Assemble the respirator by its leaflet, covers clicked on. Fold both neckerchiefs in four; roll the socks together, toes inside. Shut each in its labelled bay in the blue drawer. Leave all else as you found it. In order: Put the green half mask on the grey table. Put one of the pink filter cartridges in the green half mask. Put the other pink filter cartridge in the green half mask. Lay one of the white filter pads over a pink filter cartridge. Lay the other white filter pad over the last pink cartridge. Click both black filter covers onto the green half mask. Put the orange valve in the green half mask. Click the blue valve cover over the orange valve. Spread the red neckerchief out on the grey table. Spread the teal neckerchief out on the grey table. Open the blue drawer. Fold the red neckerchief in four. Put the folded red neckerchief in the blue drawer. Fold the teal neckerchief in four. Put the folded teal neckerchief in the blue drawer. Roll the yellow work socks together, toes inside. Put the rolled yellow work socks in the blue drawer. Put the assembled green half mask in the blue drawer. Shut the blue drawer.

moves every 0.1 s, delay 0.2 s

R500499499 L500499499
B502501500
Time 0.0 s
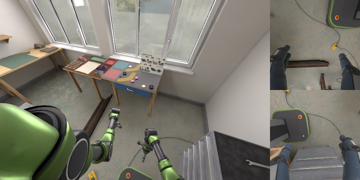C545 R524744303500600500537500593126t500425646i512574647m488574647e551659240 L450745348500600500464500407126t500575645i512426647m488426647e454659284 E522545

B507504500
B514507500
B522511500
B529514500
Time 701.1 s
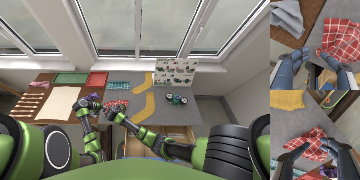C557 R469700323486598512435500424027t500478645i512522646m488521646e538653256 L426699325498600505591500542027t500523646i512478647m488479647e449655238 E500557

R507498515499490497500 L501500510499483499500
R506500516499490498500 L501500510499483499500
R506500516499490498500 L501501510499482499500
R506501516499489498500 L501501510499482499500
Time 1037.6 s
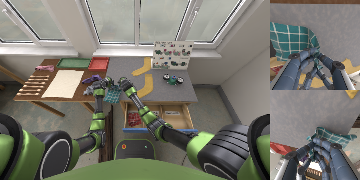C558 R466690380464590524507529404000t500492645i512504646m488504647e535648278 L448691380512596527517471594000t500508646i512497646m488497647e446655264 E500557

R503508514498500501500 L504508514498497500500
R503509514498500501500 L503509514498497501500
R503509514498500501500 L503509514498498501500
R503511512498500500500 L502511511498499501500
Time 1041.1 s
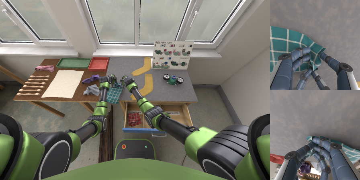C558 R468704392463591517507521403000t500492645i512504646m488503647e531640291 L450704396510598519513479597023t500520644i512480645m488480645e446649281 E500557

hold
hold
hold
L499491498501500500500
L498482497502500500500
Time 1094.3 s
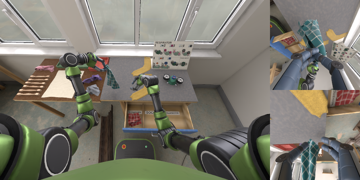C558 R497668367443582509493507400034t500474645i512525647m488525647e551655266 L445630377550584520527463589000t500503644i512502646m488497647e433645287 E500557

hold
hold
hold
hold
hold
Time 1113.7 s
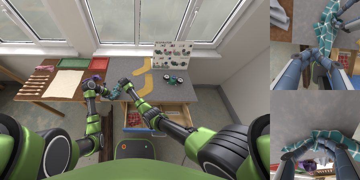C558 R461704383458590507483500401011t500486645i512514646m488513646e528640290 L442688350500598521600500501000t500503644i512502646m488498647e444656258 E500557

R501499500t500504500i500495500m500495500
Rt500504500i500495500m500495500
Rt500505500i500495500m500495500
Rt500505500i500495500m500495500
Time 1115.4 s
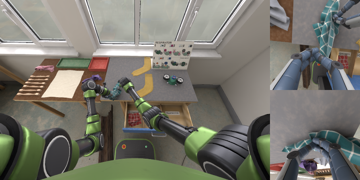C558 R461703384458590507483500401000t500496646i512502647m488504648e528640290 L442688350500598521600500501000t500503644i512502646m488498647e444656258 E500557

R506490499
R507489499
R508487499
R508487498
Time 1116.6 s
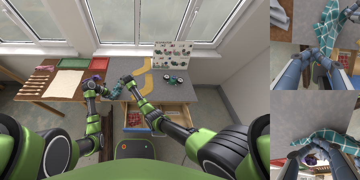C558 R466694383456590507484500401000t500496646i512502647m488504648e532643287 L442688350500598521600500500000t500503644i512502646m488498647e444656258 E500557

hold
hold
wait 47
R502496499500501500500 L500497500499499499500
R503494498500501499500 L499495501499497499500
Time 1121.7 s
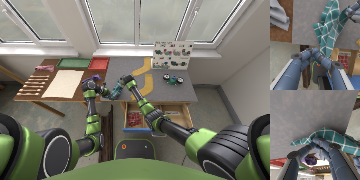C558 R467694383456590507484500401000t500496646i512502647m488504648e532643287 L442688350500598521600500501000t500503644i512502646m488498647e444656258 E500557

R504490498501502498500 L498492502498495498500
R504488497501503498500 L498490503498494498500
R505486497501503498500 L497488503498494498500
R505486497501503498500 L497488503498494498500
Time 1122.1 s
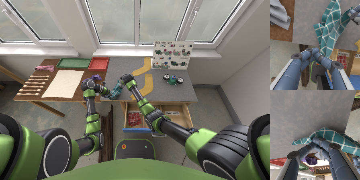C558 R468691383458590509481501402000t500496646i512502647m488504648e532643287 L441686351501598519600498506000t500503644i512502646m488498647e444656259 E500557

R505485498501503497500 L497488503498493497500
R505485498501504497500 L497488504498493497500
R505484498501504497500 L497487504498493497500
R506485497500504497500 L497487504497493498500
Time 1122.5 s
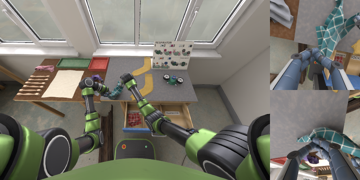C558 R469687383461591511478502403000t500496646i512502647m488504648e532644286 L440682353503599517599495513000t500503644i512502646m488498647e443656262 E500557

R506485497500503497500 L497488503497493498500
R506485498501503498500 L497488503497493497500
R505485498501503498500 L497487503498493497500
R505485497501504498500 L497487504498493497500
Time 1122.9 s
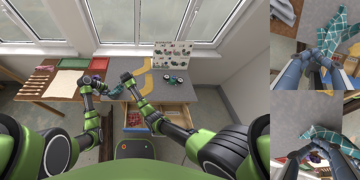C558 R471682382464592513474504404000t500496646i512502647m488504648e532644285 L439678354504599514597493521000t500503644i512502646m488499647e441655265 E500557

R505485497501504497500 L497487504498493497500
R505485497501504497500 L497488504498493498500
R505485498500503497500 L497488503497493498500
R505484498500503497500 L497488503497493497500
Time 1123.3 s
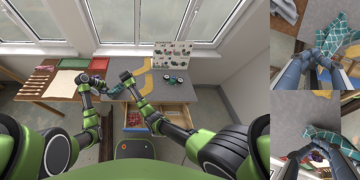C558 R472677382468593516470506405000t500496646i512502647m488504648e531644285 L437674356507599512595490529000t500503644i512502646m488499647e440654267 E500557

R506484498501503497500 L497488503497493497500
R506485497501504497500 L497487504498493497500
R506485496501504498500 L497487504498493497500
R505485496501503498500 L497487503498493497500
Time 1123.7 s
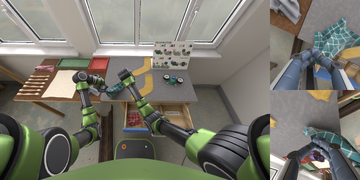C558 R474672381472594518466508406000t500496646i512502647m488504648e531643285 L436671357510599509592488538000t500503644i512502646m488499647e439653270 E500557

R505485496501503498500 L497487503498493497500
R505485496501503497500 L497487503498492498500
R505485496501503497500 L497486504499492498500
R504485495501503497500 L497486504499492497500
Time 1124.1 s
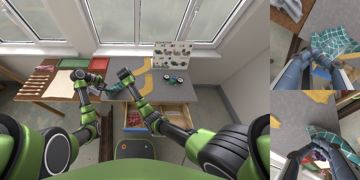C558 R476667380475595520463510408000t500496646i512502647m488504648e530643285 L435666358512599507588486546000t500503644i512502646m488499647e438652273 E500557

R504485495501503498500 L497486504500493497500
R505485494501503498500 L497486504500493497500
R505485495502503498500 L497486504500493497500
R505486494502503497500 L497486504500493497500
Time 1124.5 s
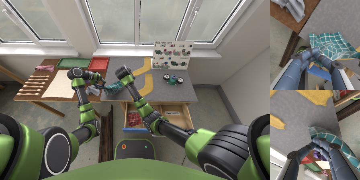C558 R477662379478595522460512409000t500496646i512502647m488504648e529643285 L434662360515599508583483553000t500503644i512502646m488499647e436651275 E500557

R504486494502503497500 L497486504501493497500
R504485494 L497485504501493496500
R504485495501502498500 L497485504501492496500
R505485495501503497500 L497485504500492497500
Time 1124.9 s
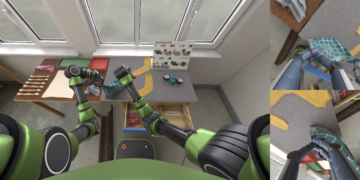C558 R478658377482595525457515411000t500496646i512502647m488504648e528643284 L432657362518598510577480560000t500503644i512502646m488499647e435650276 E500557

R505486495502503497500 L497486504500493497500
R504485494502503497500 L497486504500493497500
R504485494502503498500 L497486504501493497500
R504485494501503498500 L497485504501493497500
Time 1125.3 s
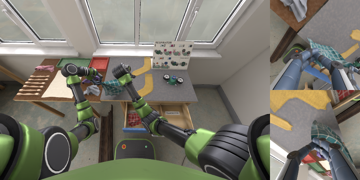C558 R480653376486595527455518412000t500496646i512502647m488504648e527642284 L431653363521597512571477567000t500502644i512502646m488499647e434649278 E500557

R505485494501503498500 L497485504500493497500
R504485494501502497500 L497485504500492497500
R504485495501502497500 L497486505500492497500
R504485495502503497500 L497486504501493497500
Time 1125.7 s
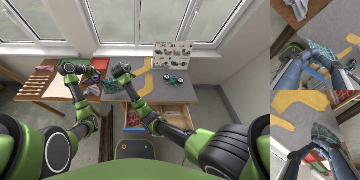C558 R481648374489595529453521414000t500496646i512502647m488503648e526642284 L429647366524596514563474573000t500502644i512502646m488499647e432648279 E500557

R505485494502503498500 L497486504501493497500
R505486494502503498500 L497485504501493497500
R505487494501502498500 L498486504500493497500
R504488495501502498500 L498488503500494497500
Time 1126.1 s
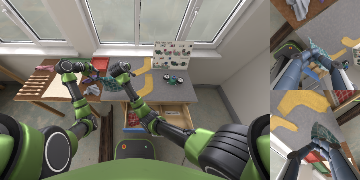C558 R482643373492595531451524416000t500496646i512502647m488503648e524641284 L428644367526595517556471577000t500502644i512502646m488499647e431648281 E500557

R503490496501502498500 L498491502500495498500
R502492497 L499493501500496498500
R502495498 L500495500
hold
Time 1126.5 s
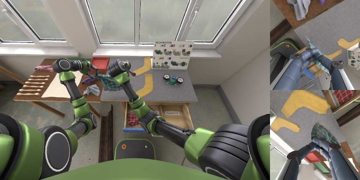C558 R483640372495594532449526418000t500496646i512502647m488503648e523641285 L427640368528594518550469581000t500502644i512502646m488499647e430647282 E500557

hold
hold
hold
hold
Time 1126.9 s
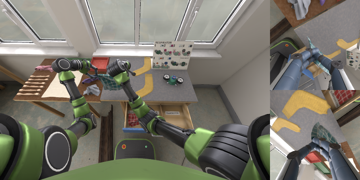C558 R483640372496594532449526418000t500496646i512502647m488503648e523640285 L427640369528594518549469581000t500502644i512502646m488499647e430647282 E500557

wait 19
R500500494500497500500 L500499496500498500500
R499501489500493500500 L499500492501497500500
R498502482500489500500 L497501488501495500500
R498502478500486500500 L497502485501493500500
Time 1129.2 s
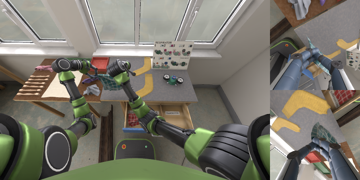C558 R483640371495595532452526416000t500496646i512502647m488503648e524641284 L427640368528594519548469582000t500502644i512502646m488499647e430647281 E500557

R497503475500484500500 L496503483500492501500
R496504474500483500500 L496504482500492501500
R496504474500483500500 L496504481500492501500
R496504474500483500500 L496504481500493500500
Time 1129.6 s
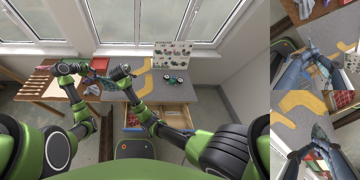C558 R482641363489595531467526409000t500496646i512502647m488503648e528645278 L425641363526594522541469586000t500502644i512502646m488499647e432650276 E500557

R498506475499485501500 L497505480499495500500
R499507477498487501500 L499506479
R500508478498489501500 L500507478498499501500
R501508479497489500500 L500508478
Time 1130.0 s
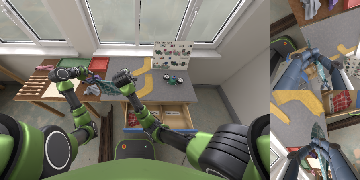C558 R480643355484595528484525404000t500496646i512502647m488503648e532649273 L424643356524594523535469588000t500502644i512502646m488499647e434652270 E500557

R501508478497489500500 L500508478498500501500
R501508479497490500500 L500509479498500501500m500521488
R501512483498493501500 L501512483498500501500
R501516488499495501500 L501516489498500501500
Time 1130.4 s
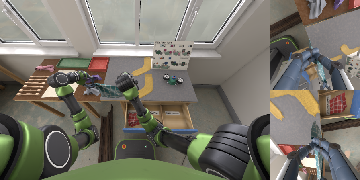C558 R480647347480596522498522402000t500496646i512502647m488503648e535651269 L424647349523595521535472589000t500502644i512502646m488499647e436654264 E500557

R501520493 L501519493498500501500
R501521496m500477487 L500521496498500501500
R501521499 L501521499498500501500
R501520502 L501520502
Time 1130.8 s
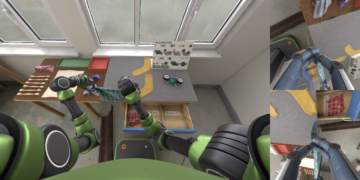C558 R480652345479596520501521402000t500496646i512502647m488503648e539653265 L424652347522596519536474590000t500502644i512502646m488499647e438656260 E500557

R501517507 L501516508
R502515512 L502514513
R502512517500500500500 L502512517
R502512518 L502512518
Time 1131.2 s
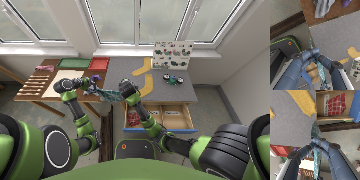C558 R480659347479596520501521402000t500496646i512502647m488503648e541654263 L424659349522596518536475590000t500502644i512502646m488499647e439656259 E500557

R502512519 L501511518
R501511517 L501510517
R501507512 L501507511
hold
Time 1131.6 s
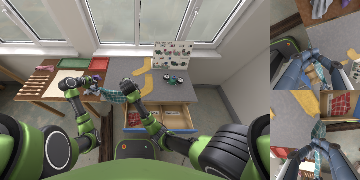C558 R480663353479596520501520402000t500496646i512502647m488503648e540653265 L424663355522596518536475590000t500501643i512502645m488501646e439655261 E500557

L501500501
hold
Lt500504502i500494501m500495500
hold
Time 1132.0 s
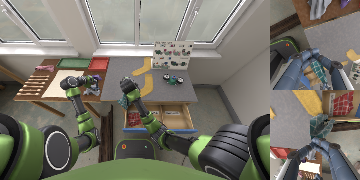C558 R480664355479596520501521402000t500496646i512502647m488503648e540653266 L424664357522596518536475590000t500501643i512502645m488501646e438655262 E500557

Lm500496500
R501501501 L501501501t500496498i500502498m500504498
R501505507 L502504507i500503498
R502508513 L502508513t500499499i500501499m500502499
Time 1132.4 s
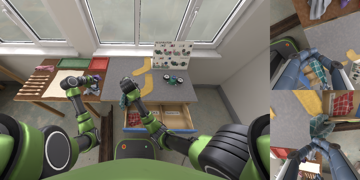C558 R480664355479596520501521402000t500496646i512502647m488503648e540653266 L424664357522596518536475590000t500502644i512498646m488496646e438655262 E500557

R502510517 L502510518t500503501i500498501m500499500
R502510519 L502510519
R502510520 L502510519t500502500m500500499
R502510519 L502509519i500499500
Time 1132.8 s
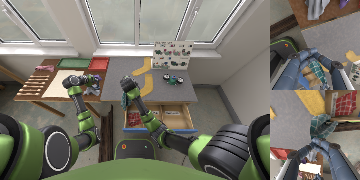C558 R480667361479596520501521402000t500496646i512502647m488503648e540653269 L424667363522596518536475590000t500503644i512497646m488496646e438654265 E500557

R502510519 L501509519m500501500
R502509519 L501509519
R502509520 L502509520
R502509519 L502509520i500498501
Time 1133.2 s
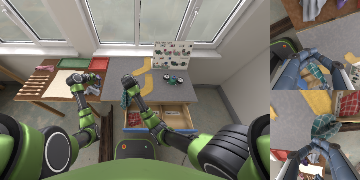C558 R481671367479596520501521402000t500496646i512502647m488503648e539651272 L424671369522596518536475590000t500503643i512498645m488497646e437653269 E500557

R502510519 L502509520
R502509520 L502508519t500502501
R502509520 L502509519t500502500m500500499
R502509519 L502509519i500498500
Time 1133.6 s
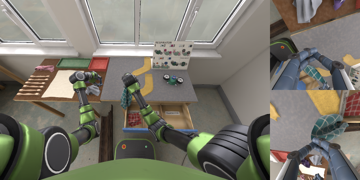C558 R481675375479596520501520402000t500496646i512502647m488503648e537649276 L425675377522596518536475590000t500503643i512497646m488497646e436651274 E500557

R502508519 L502509520m500499500
R502508520501500500500 L502508520i500497501
R502507520502500500500 L501506520
R502506520503500500500 L502505520501500500500t500502501
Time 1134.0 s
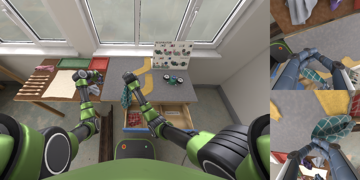C558 R481678381479596520501521402000t500496646i512502647m488503648e536647280 L425678383522596518536475590000t500504643i512497645m488497646e435649278 E500557

R502505520503500500500 L502504521
R502505521503500500500 L502505521502500500500
R502505521503500500500 L502505521
R502505520503500500500 L502505520502500499500
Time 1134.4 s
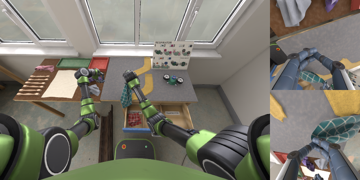C558 R481680389479595523501523403000t500496646i512502647m488503648e535645284 L425680391522596518536474590000t500504643i512496646m488497646e434647284 E500557

R502504518503500501500 L501504519
R502504516 L501503516
R502502513502500500500 L501502512
R501502509502500500500 L502501508501500500500
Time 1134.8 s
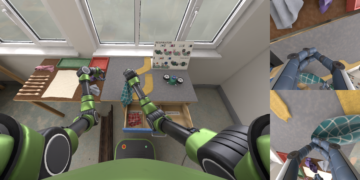C558 R482682395479594525501526403000t500496646i512502647m488503648e534643288 L425682397523595520536473589000t500505643i512495646m488497646e433644289 E500557

hold
L501499501i500501500
hold
hold
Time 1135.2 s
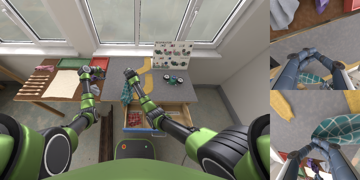C558 R482683398479594527501527404000t500496646i512502647m488503648e534642289 L425682400523595520536472589000t500505643i512495646m488496646e432643290 E500557

hold
hold
hold
hold
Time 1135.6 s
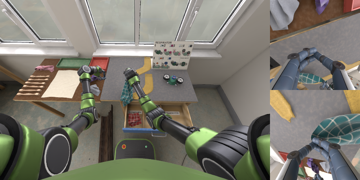C558 R482683398479594527501528404000t500496646i512502647m488503648e534642289 L425682400523595520536472589000t500505643i512496646m488496646e432643290 E500557

hold
R499498500 L501498493
R496497500 L500498486499500501500t500506501i500496500m500495501
R492496501 L499497478498499501500t500516502i500486501m500485502
R490495501 L498496473497499502500t500523502i500479501m500478501
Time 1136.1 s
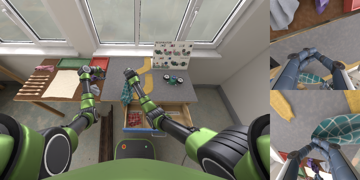C558 R481683398479594527501528404000t500496646i512502647m488503648e534642290 L425682399523595520536472589000t500505643i512496646m488496646e433643289 E500557

R488494502 L497495469497500502500i500482500m500481500
R487495502 L497495467496500502500
R486495503 L497495466496500501500t500503500m500495500
R486496502501500501500 L498496465496500501500m500499500
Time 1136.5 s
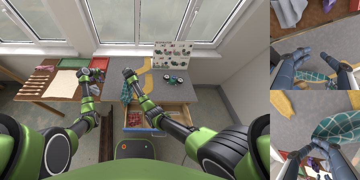C558 R478681399479594527501527404000t500496646i512502647m488503648e531640292 L424681390521596518536476590034t500527646i512477647m488476647e434647282 E500557

R486497502 L498496465496501501500
R487497502501500502500 L499497465496502502500t500499500
R487497503 L500497465496503502500
R487498503501499502500 L501498465496504502500
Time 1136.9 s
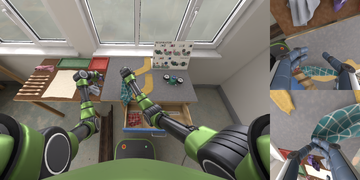C558 R472680400478594527501528404000t500496646i512502647m488503648e529637293 L423680378520597513536480591038t500528646i512474647m488473647e436651275 E500557

R486499503501499502500 L503499465496505502500t500499500
R486500502501499502500 L504500465496506502500
R486500502501500502500 L505501466496507501500
R487500502502500503500 L505501466496507501500
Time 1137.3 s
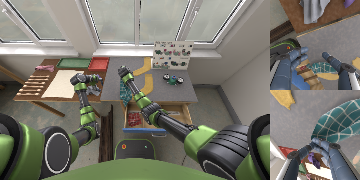C558 R467680401476593528501529404000t500496646i512502647m488503648e526635295 L424680367518598508541485590037t500527645i512474647m488473647e437653268 E500557

R488500502 L505501468497507501500
R489500502502499502500 L504500472497506502500
R491500502 L504501477498505501500
R493500501501499501500 L503500482498504501500
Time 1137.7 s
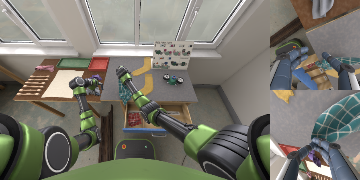C558 R463681402474592529500530405000t500496646i512502647m488502647e524633296 L425681356517598503548489587036t500527645i512474647m488473647e440655262 E500557

hold
hold
L501499498
hold
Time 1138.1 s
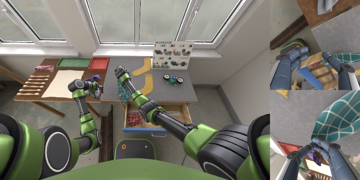C558 R460681403473591530501531405000t500496646i512502647m488502647e523632297 L426681350516599501552491585036t500527645i512474647m488473647e440656260 E500557

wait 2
B502500500
B509499500
B521498500
B533497500
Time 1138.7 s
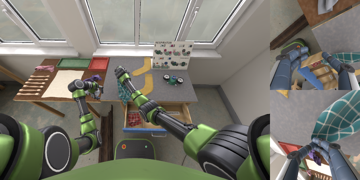C558 R460681404473591530501531405000t500496646i512502647m488502647e523632299 L426681351516599501552491585036t500527645i512474647m488473647e440656261 E500557

B542497500
B547496500
B548496500
B544496500
